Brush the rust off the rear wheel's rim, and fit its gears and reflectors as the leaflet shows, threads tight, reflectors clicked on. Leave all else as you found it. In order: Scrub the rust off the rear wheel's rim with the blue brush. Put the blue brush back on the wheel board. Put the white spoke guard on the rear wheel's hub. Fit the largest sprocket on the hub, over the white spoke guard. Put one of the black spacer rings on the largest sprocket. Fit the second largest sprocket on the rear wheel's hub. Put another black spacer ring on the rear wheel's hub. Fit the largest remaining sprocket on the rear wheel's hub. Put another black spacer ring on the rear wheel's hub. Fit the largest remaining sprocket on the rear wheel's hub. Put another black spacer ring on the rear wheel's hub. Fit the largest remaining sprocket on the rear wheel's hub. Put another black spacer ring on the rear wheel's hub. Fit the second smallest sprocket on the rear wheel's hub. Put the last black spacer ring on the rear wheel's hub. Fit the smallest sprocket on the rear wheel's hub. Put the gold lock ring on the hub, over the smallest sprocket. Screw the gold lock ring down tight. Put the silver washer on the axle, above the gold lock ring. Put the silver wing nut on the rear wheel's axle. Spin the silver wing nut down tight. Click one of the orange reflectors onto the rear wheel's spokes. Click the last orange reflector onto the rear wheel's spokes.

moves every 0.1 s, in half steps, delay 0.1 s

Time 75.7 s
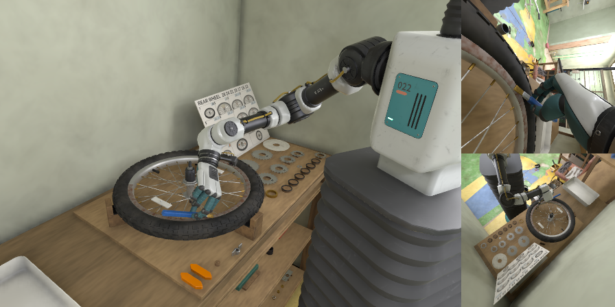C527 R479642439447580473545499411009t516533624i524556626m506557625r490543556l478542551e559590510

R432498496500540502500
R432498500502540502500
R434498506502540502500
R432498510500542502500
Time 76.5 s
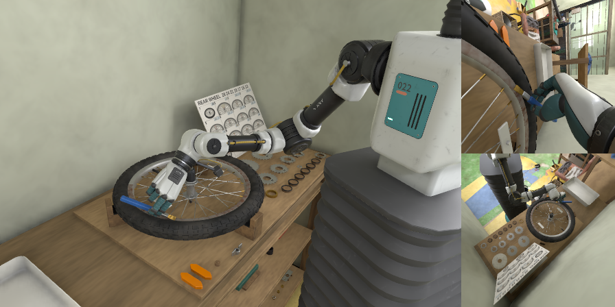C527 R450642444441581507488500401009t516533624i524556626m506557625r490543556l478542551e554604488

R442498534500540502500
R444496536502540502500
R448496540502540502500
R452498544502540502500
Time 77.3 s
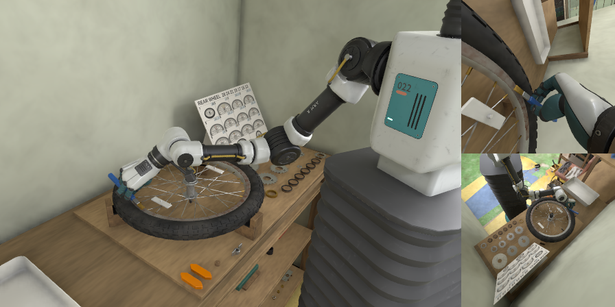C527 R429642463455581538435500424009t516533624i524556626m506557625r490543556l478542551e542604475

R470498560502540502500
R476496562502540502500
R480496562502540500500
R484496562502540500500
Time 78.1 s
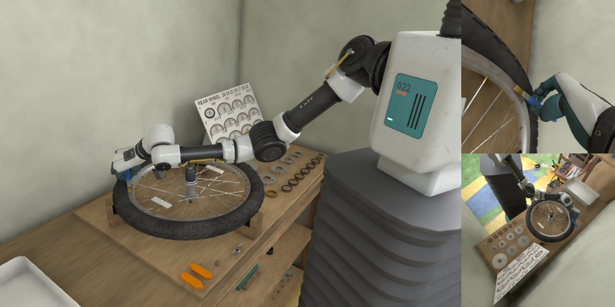C527 R421642491484581557404500472009t516533624i524556626m506557625r490543556l478542551e530597470

R508498566502540500500
R512494564502538502500
R516480558502534502500
R518468548502530500500
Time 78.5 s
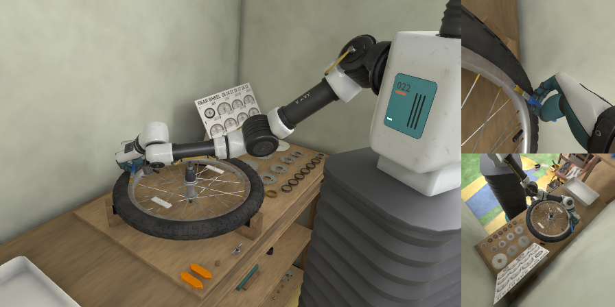C527 R423641505500581559400500500009t516533624i524556626m506557625r490543556l478542551e526593471

R512474528502518500500
R506486510
hold
hold
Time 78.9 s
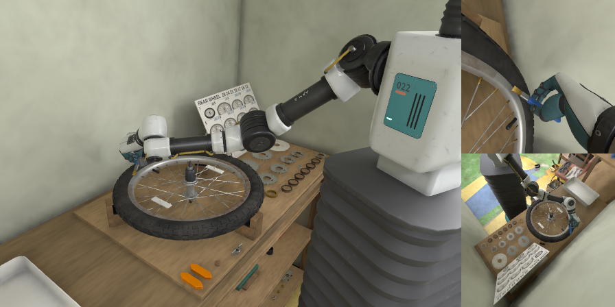C527 R425638510507580560401500511009t516533624i524557626m506557625r490543556l478542551e525592472

hold
hold
R504494498
R506494498
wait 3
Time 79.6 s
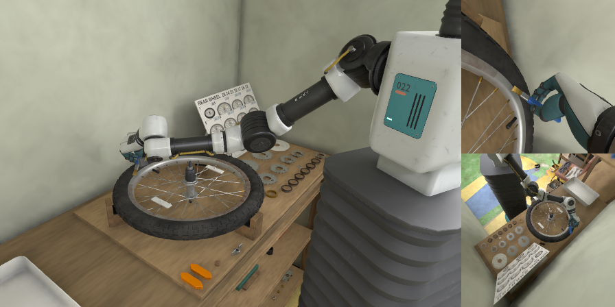C527 R425638510507580560401500511009t516533624i524557626m506557625r490543556l478542551e525592472

R496494474500486500500
R488496448500470500500
R490496434500462500500
R494496434500460500500
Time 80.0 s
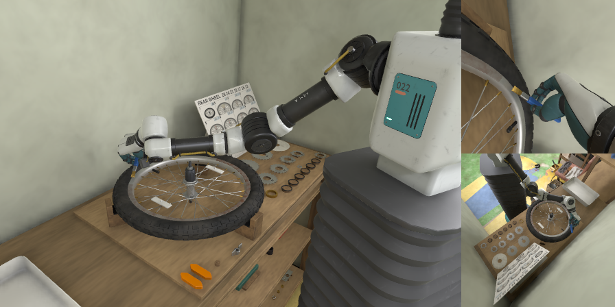C527 R423638503499580560400500497009t516533624i524557626m506557625r490543556l478542551e528595472

R498496434500460500500
R502496434498462500500
R506496434498462500500
R510496436500462500500
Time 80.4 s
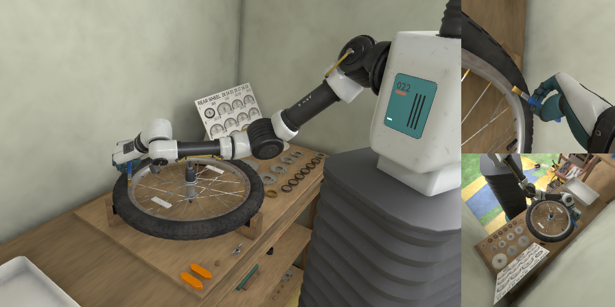C527 R421638489482580557405500469009t516533624i524557626m506557625r490543556l478542551e533599472

R516496436500462500500
R520496436498462500500
R524496438498462500500
R526496438500462500500
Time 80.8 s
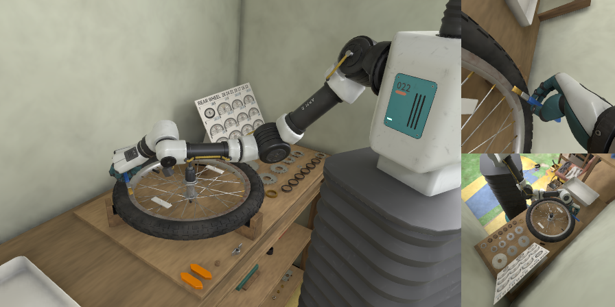C527 R424638475467580550417500444009t516533624i524557626m506557625r490543556l478542551e539602474

R530496442500462500500t502523491i497486494m499491496
R536498444498460500500
R540498446498462500500
R542496448500462500500
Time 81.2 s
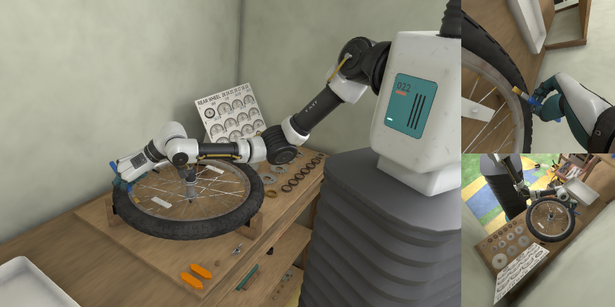C527 R430638463454580538436500423008t515533624i524556626m506557625r490543556l478542551e545605478

R546496450500462500500
R548496456498462498500
R552498458498460498500
R554496460500460500500
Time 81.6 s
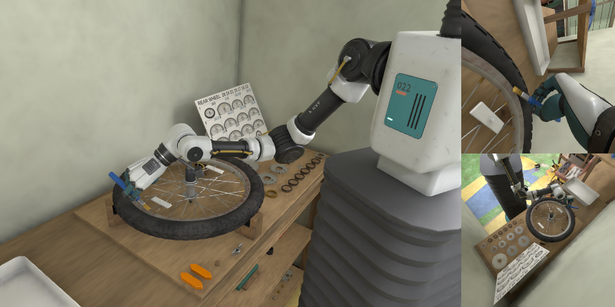C527 R439638452445580524460500408008t515533624i523556626m505557625r490543556l478542551e550605484

R558498464500462500500
R560498468500462498500
R560498474500462498500
R562496476500462498500
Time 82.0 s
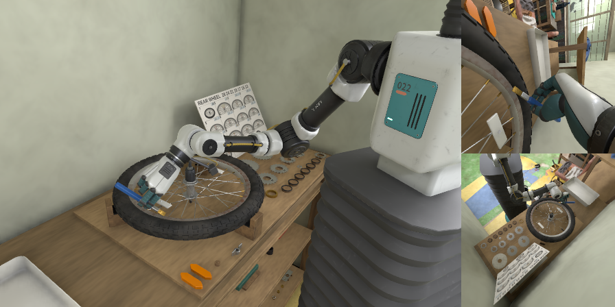C527 R451638444440580508488500401008t515533624i523556626m505557625r490543556l478542551e555603492

R564498480498462498500
R564498486498460498500
R566498490500460500500
R566496494500462500500
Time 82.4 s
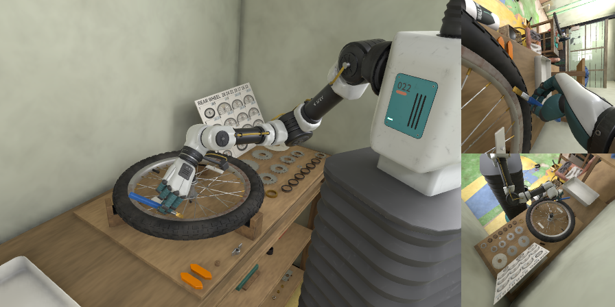C527 R464638439441580490516500401008t515533624i523556626m505557625r490543556l478542551e558596503

R566498498500462498500
R566498502500462498500
R566498506500462498500
R564498512500462498500
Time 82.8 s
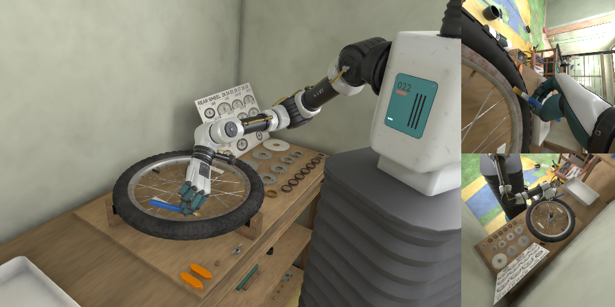C527 R478637438445580474542500409008t515533624i523556626m505557625r490543556l478542551e558584515

R564502516500460498500
R558506518500462498500
R536504512500476500500
hold
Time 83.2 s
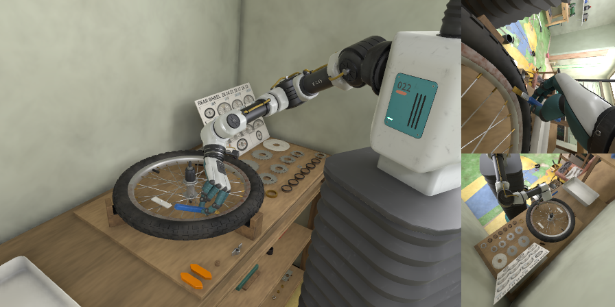C527 R491638441454580461565500424008t515533624i523556626m505557625r490543556l478542551e556572521

R500498500
hold
hold
hold
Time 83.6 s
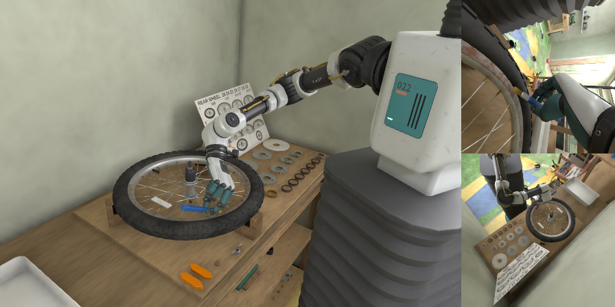C527 R492639442455580460566500425008t515533624i523556626m505557625r490543556l478542551e556572521

R498500498
hold
R498500498
hold
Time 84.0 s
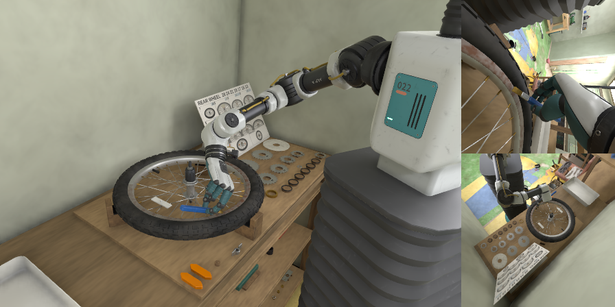C527 R492639442455580460566500425008t515533624i523556626m505557625r490543556l478542551e556573521

hold
hold
R480508490502512500500
R460516484502526500500
R444514480500534500500
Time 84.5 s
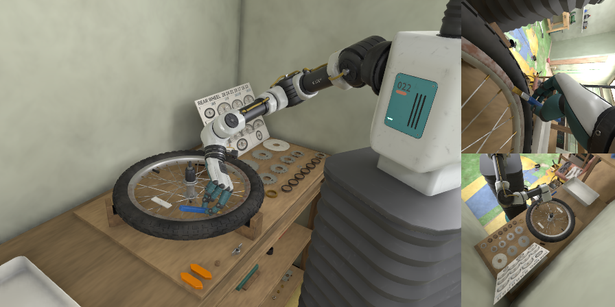C527 R489641441453580463562500421008t515533624i523556626m505557625r490543556l478542551e558580517

R438504482500538500500
R432500486500540500500
R432498490500540500500
R432498496500540502500
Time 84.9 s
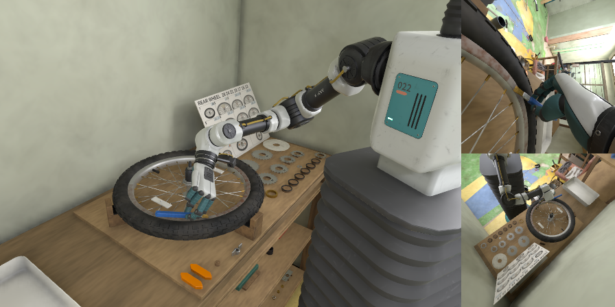C527 R475642439445580477538500408008t515533624i523556625m505558625r490543556l478542551e559593507

R432498500500540502500
R432498506500542502500
R432496510502542502500
R434498516502540502500
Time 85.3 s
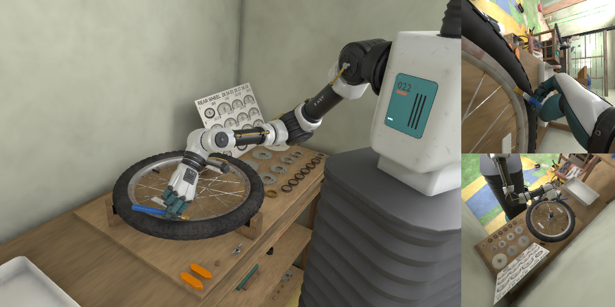C527 R460642440441581494509499400008t514533624i523556625m505558625r490543556l478542551e557601496

R436498520500540502500
R440498524500540502500
R442498528502540502500
R442498534502540502500
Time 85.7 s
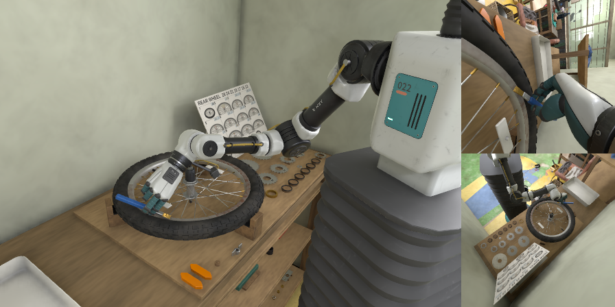C527 R447642446442581511480499402008t514533624i523556625m505558625r490543556l478542551e553605486

R444496536502540502500
R448496540502540502500
R452498544502540502500
R456498548502538502500
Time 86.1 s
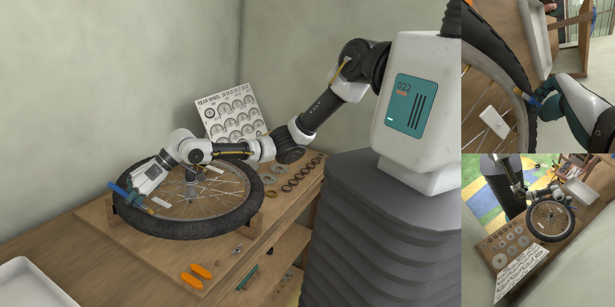C527 R435642455448581528453500412008t514533624i523556625m505558625r490543556l478542551e547605479

R460496552500540502500m500489495
R464496554500540502500
R468498556502540500500
R470498558502540500500
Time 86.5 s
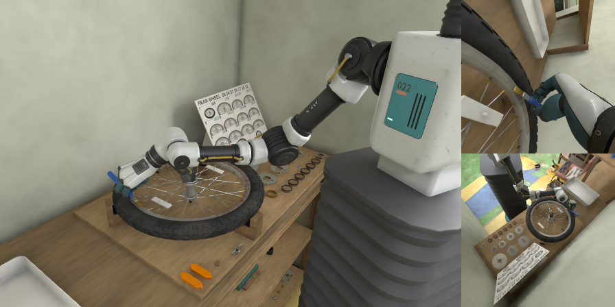C527 R427642466458581541430500429008t515533624i523556625m506557625r490543556l478542551e541604474

R474496560502538502500
R480496564502540502500
R486496564502540502500t504522492
R490496564502540500500
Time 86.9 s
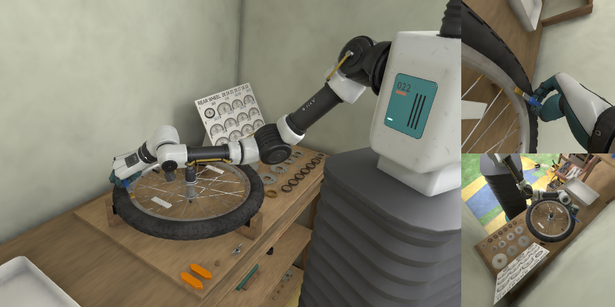C527 R422642480472581552412500452008t514533624i523556625m506557626r490543556l478542551e535600472

R494496566502540500500
R498496566502540500500
R502496566502540502500
R508496564502538502500
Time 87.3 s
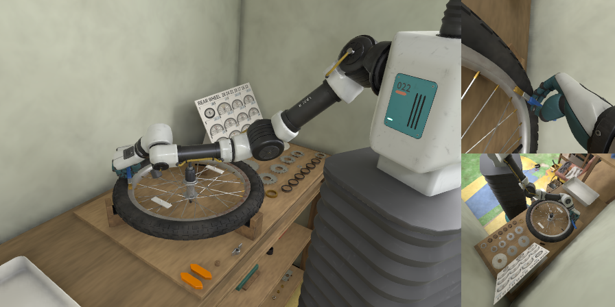C527 R421642494488581558402500480009t515533624i523556625m506557625r490543556l478542551e529596470

R512494564502538500500
R516480558502536500500
R516466550502530500500t503522493i498488495m499490495
R512474528502518500500
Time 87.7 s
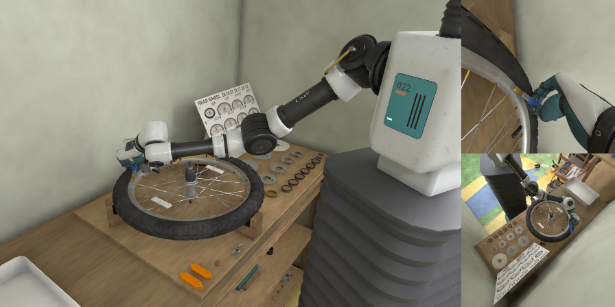C527 R424640508504580559400500507009t515533624i523556625m506557625r490543556l478542551e525592471

R506486508
Rt503521492m500491495
Rt503521493i497489496m500492496
Rt503520493
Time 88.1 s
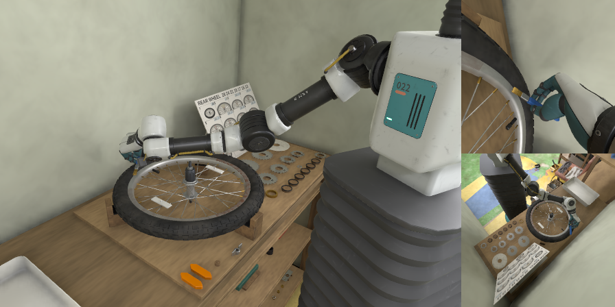C527 R425638510507580560401500512009t515532625i524555625m506557625r490543556l478542551e525591471

hold
R506494500
R506492500t503519493
hold
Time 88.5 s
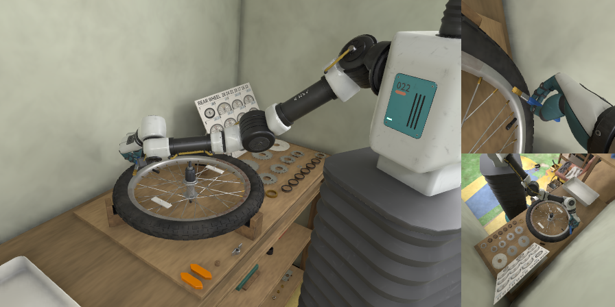C527 R425638510507580560401500511009t515532625i524556626m506557625r490543556l478542551e525592472

hold
R504496498t503521493i498488495
Rt503522492
R500496484502492500500t503523492i497487495
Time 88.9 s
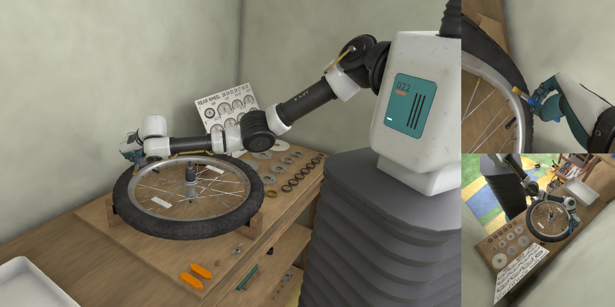C527 R425638510507580560401500512009t516532625i524556626m506557625r490543556l478542551e525592472

R494494456506476500500i497488495
R490494436506466500500
R492496430504462502500t503522492
R496496434500460502500
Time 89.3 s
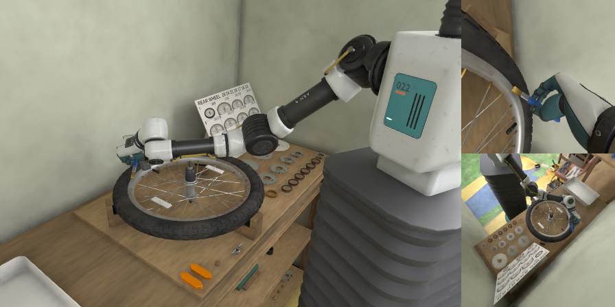C527 R422637501496578563400500494009t516533625i524556626m506557625r490543556l478542551e529596470

R502496436500460500500
R504494434500462500500
R508496434500462500500
R514496434500462500500
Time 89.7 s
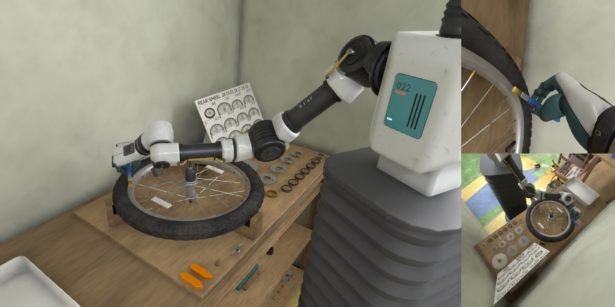C527 R422637487479578559406500466009t516533624i524556626m506557625r490543556l478542551e534600471

R518496436498462500500
R522496438498462500500
R526496440500462500500
R530498442500462500500
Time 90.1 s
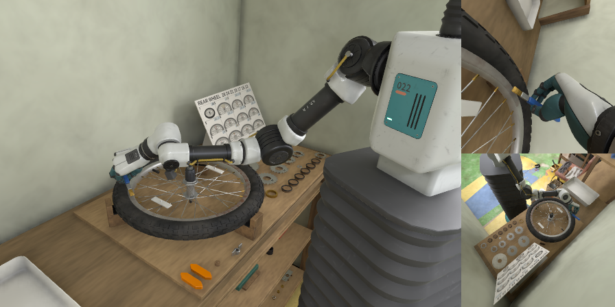C527 R425637473463578551419500441009t516533624i524556626m506557625r490543556l478542551e540604474

R534496442498460500500
R536496446498462500500
R540496448500462500500
R544496450500462498500
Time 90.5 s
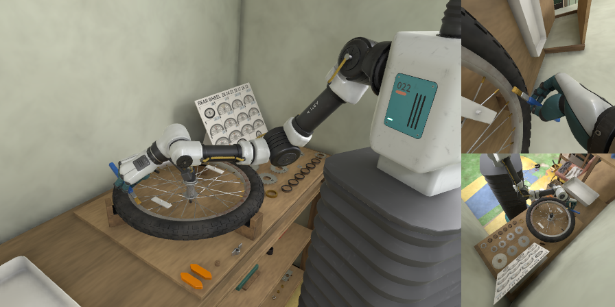C527 R431637460450577538439500421009t516533624i524556626m506557625r490543556l478542551e547606478

R548496452500462498500t502521493
R550498456498462500500
R554498460498460500500
R556498464500462498500
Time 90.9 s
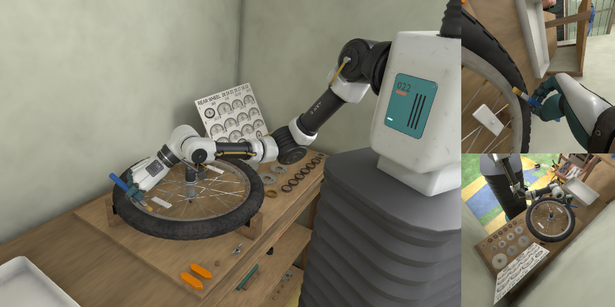C527 R441637450441577523463500407009t515532625i524556626m506557625r490543556l478542551e553606485

R560498468500462498500
R560498472500462498500
R562496474500460500500
R564498478500460498500
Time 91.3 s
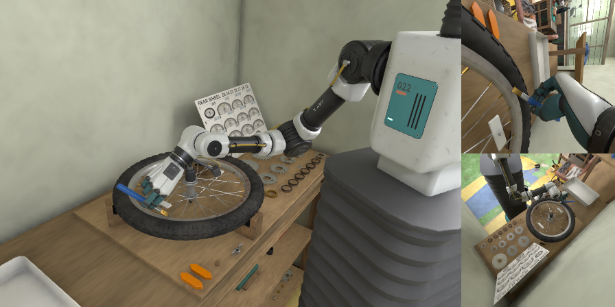C527 R453637443437578506491501400009t515532625i524556625m506557625r490543556l478542551e557602494

R564498484498462498500
R564498488498462498500
R566498492500462498500
R566498496500462498500
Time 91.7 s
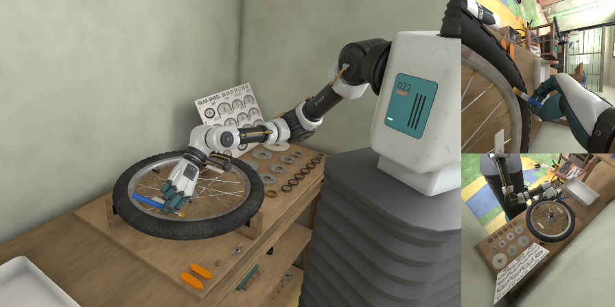C527 R466637439438578488519500402009t515532625i524556625m506557625r490543556l478542551e560594506

R566498500500460500500
R566498506500460500500
R566498510500462498500t503520493i498489495m500493497
R564500514500462498500
